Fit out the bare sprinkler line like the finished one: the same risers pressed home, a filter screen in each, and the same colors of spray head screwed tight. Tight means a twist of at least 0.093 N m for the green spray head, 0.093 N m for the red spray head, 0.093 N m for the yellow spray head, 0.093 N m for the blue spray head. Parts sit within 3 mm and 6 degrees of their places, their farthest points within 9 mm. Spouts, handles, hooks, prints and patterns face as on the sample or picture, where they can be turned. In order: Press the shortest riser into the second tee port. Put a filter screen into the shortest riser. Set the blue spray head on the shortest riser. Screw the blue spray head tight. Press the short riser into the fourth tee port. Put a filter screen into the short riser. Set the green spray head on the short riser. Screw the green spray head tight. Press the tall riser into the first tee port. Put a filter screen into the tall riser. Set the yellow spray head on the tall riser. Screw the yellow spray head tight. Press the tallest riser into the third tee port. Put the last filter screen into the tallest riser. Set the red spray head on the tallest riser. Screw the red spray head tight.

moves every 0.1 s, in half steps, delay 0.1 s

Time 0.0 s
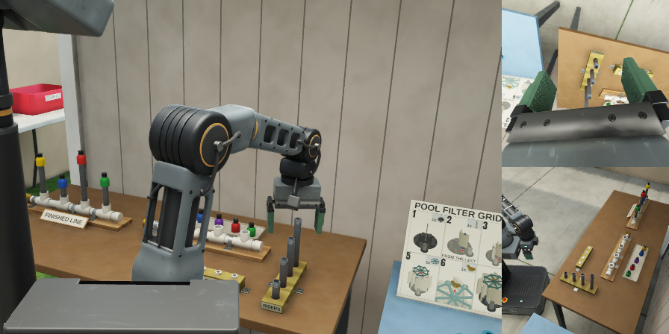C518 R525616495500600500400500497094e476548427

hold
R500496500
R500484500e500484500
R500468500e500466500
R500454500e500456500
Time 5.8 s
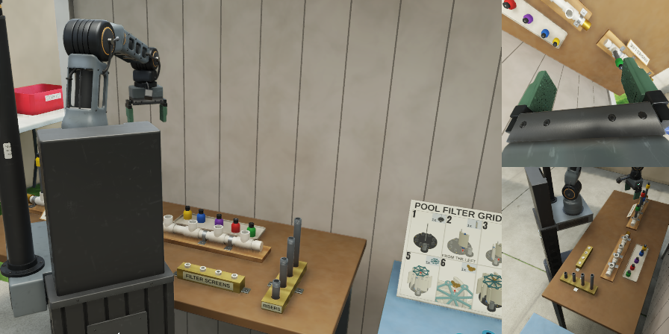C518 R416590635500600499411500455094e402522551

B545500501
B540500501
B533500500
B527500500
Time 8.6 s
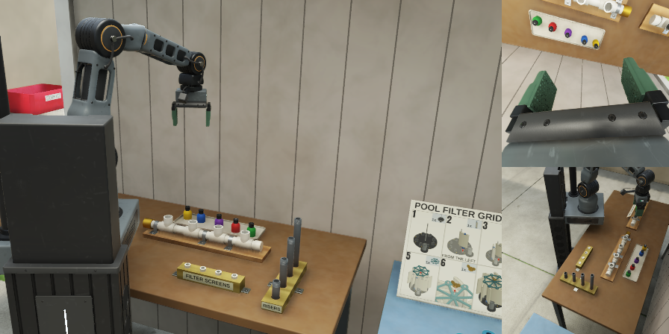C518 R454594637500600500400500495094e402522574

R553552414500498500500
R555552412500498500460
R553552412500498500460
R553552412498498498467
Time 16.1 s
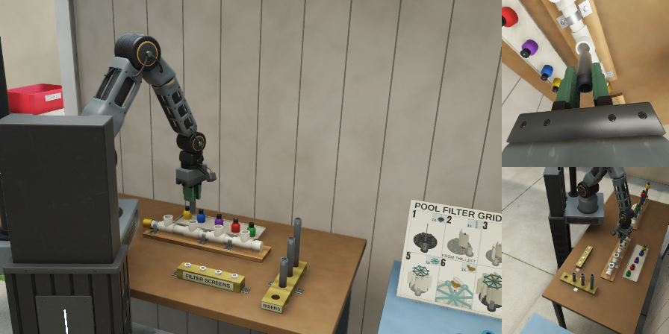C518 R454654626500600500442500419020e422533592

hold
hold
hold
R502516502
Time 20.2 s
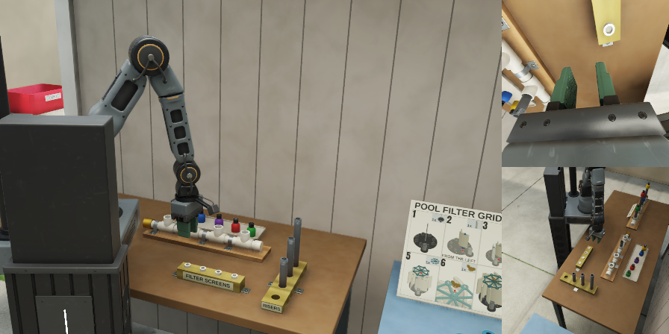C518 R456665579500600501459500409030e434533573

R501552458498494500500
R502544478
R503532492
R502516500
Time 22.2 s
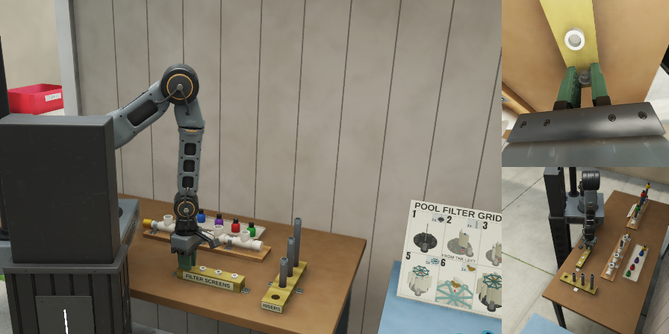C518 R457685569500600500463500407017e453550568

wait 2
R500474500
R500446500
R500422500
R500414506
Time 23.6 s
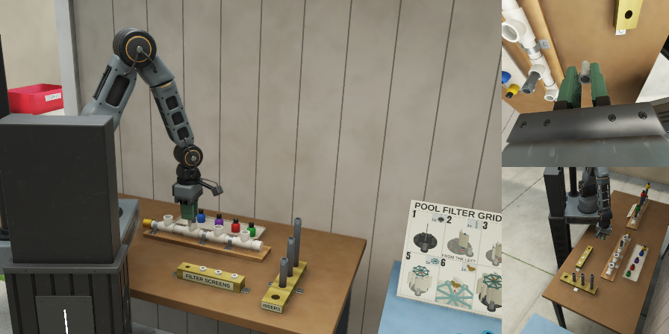C518 R456654595501600500473500404017e422528577

R497474608500486502500
R497476604500488502500
R497486590502490500500
R496498570502492500500
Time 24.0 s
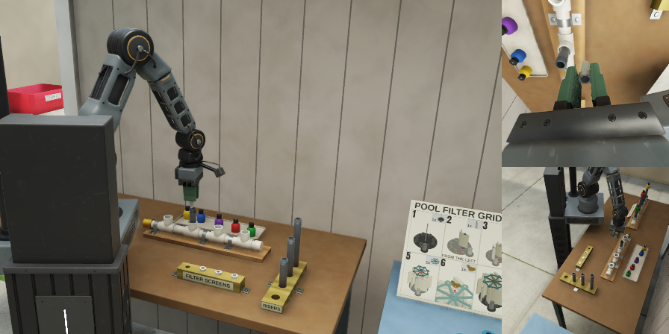C518 R455648617500600499482499402017e418529584

R499512542
R500522520
hold
R500506502
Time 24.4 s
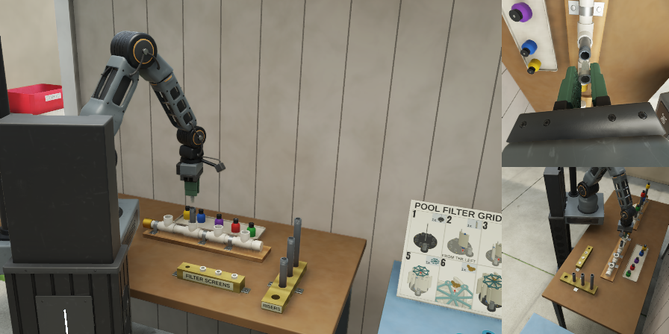C518 R454650627500600500486500401017e419531590

hold
hold
R500516498
R500532498
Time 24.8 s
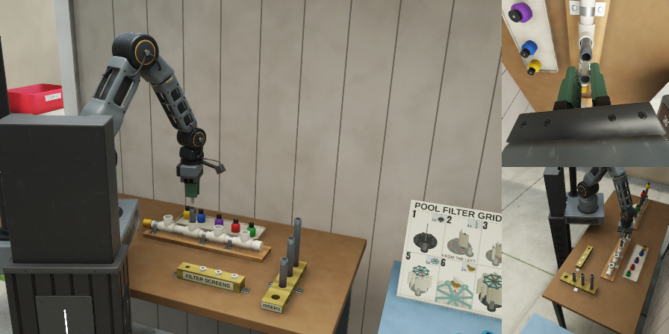C518 R454650627500600500486500401017e420532591

R500542500
R500540500
R500534500
R500528500500498500513
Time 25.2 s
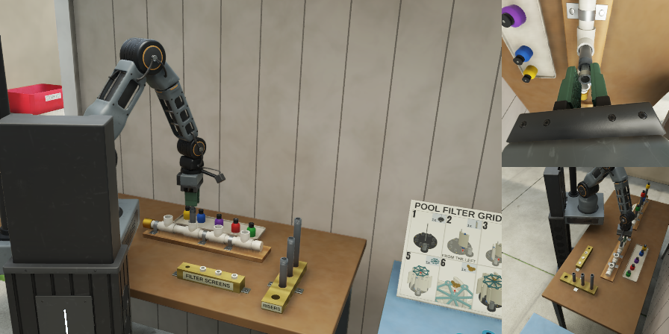C518 R454659627500600500486500401017e424535595

R500518500
hold
hold
hold
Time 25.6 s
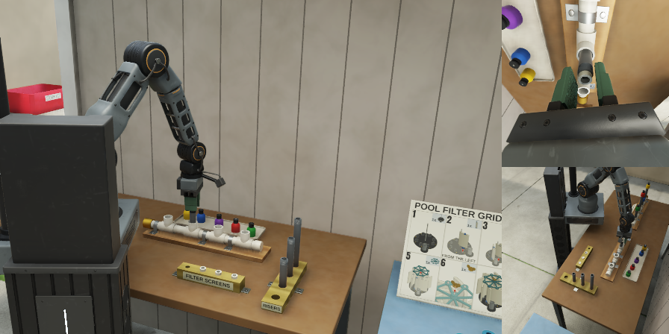C518 R454662627500600500487500401030e426538597

hold
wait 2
R500476502500498500500
R501456510500492500516
R503458540500484500500
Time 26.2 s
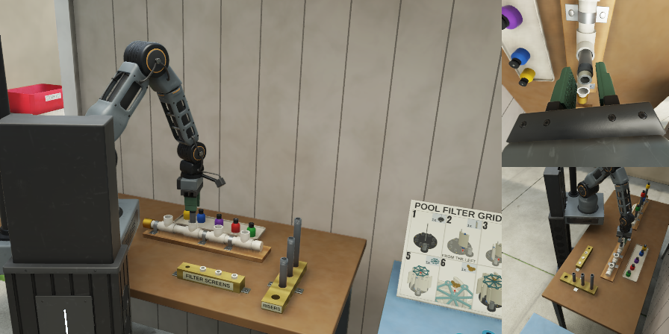C518 R454660627500600500487500401030e425537596

R506474571500480500500
R508496593500476500500
R508514595500476500500
R508534591500474500500
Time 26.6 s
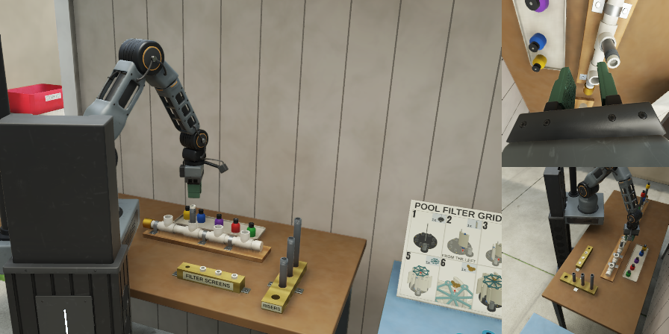C518 R455654640500600500501500400038e423537599

R509550587500474500500
R507558579502476500500
R506558569502478500500
R504556550502484500500
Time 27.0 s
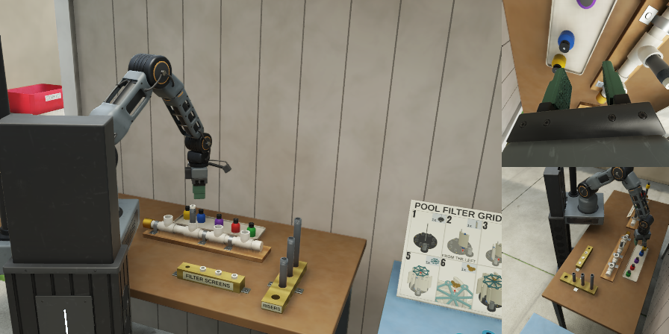C518 R457663658500600500519500402046e426549612

R503554530500490500500
R503542514
R501530506
hold
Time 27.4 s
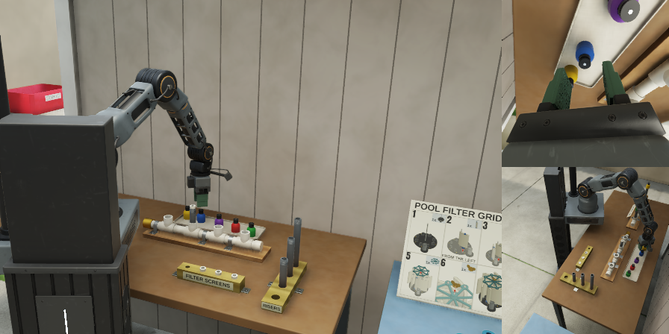C518 R457674666500600499527499404046e428560619

R500504500
hold
hold
R500518500
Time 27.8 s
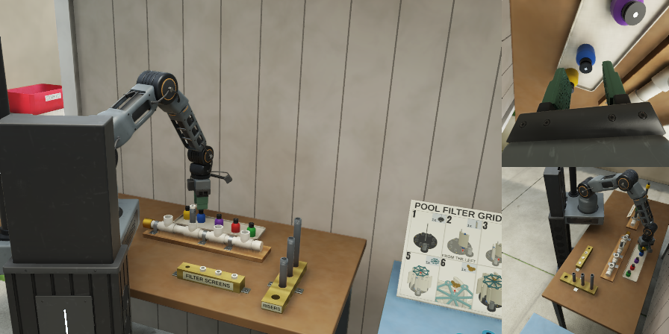C518 R457676666500600500527500404046e429561620

R500538500
R500550498
R500548498
R500540500
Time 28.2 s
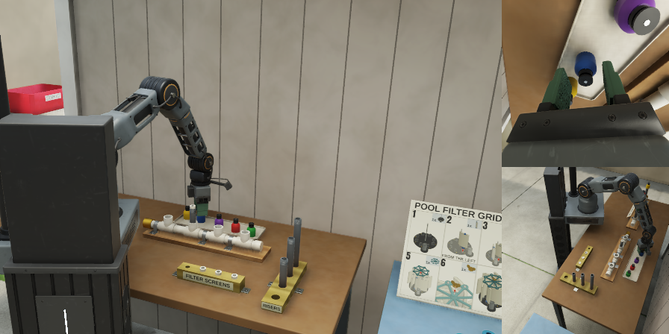C518 R458684666500600500527500404046e430565622

R500532500
R500518500
hold
hold
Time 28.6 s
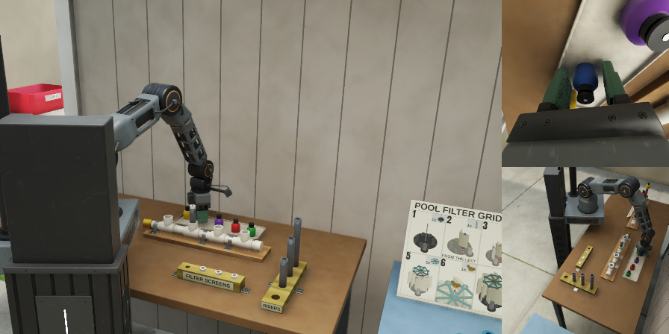C518 R458689666500600500527500404046e431571624

R500500500500500500481
R500500500
hold
hold
hold
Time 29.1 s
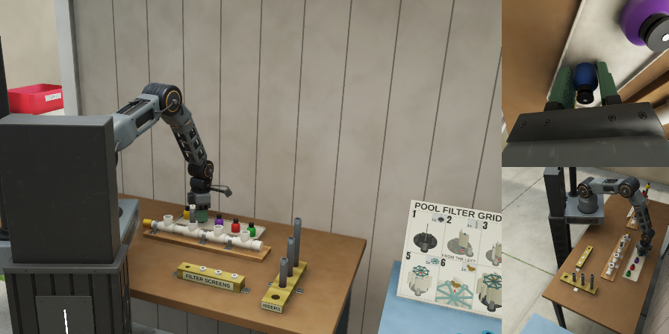C518 R458689666500600500527500404032e431571624

hold
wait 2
R500476500
R500448500
R500424498
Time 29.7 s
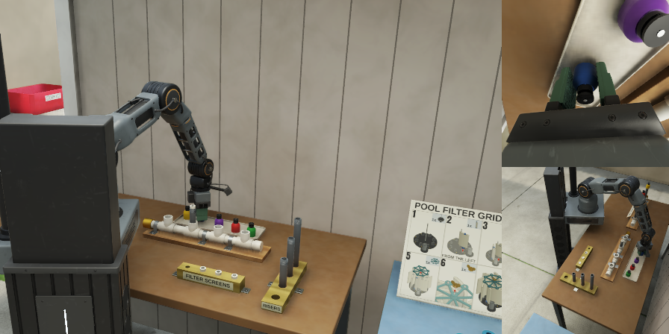C518 R458686666500600500527500404031e431569623

R499416494500498500500
R498410482500496500500
R497412464500490500500
R497420444500484500500
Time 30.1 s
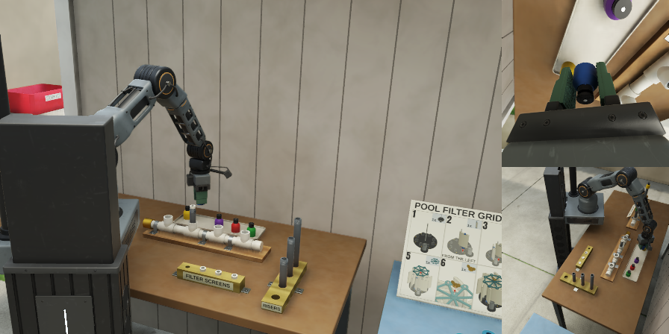C518 R457668663500600500529500404031e428556617

R494428429500480500500
R493438417498480500500
R491448411498478500500
R492464407498478500500
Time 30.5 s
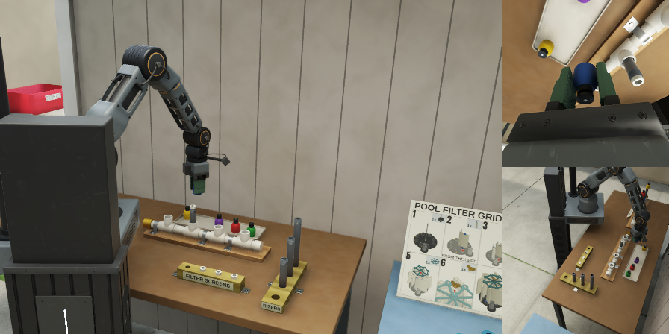C518 R456654648501600501542500409031e423541604

R492480409500480500500
R493498421500484502500
R495510439498488500500
R497520466498492500500
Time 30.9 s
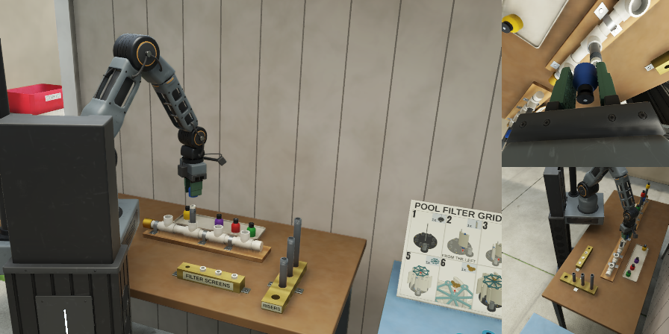C518 R454651630500600501554501416031e420533593

R499522486
R500516496
hold
hold
